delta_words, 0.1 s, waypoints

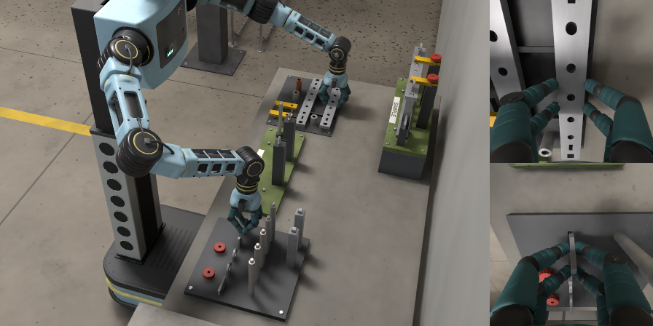R 1 1272 1110, -4 99 -13, 95 0 -30, 0, tips 19 -6 130, 19 9 131, -19 5 130, -19 -5 129. L 326 1299 1736, 0 100 0, 95 0 -31, 29, tips 19 22 130, 19 -23 130, -19 -23 130, -19 22 130. Base. Camera 1319, 0 68 73, 100 0 0

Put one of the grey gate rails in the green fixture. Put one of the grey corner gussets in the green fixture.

R left 2 tipaway 0 open 1t500528480i500458464m500463467r500537467 L up 14 tipaway 0 close 14t500473487i500542474m500542474r500458475 B500500500
